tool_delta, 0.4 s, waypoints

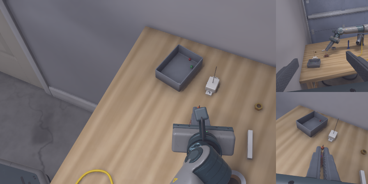R 109 781 412, 7 62 78, 100 0 -9, 7. L -372 507 745, 83 21 -51, -52 -2 -85, 128. Camera 864, -5 85 52, 100 6 0

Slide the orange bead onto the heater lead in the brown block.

R470500524500500500510 L500499500
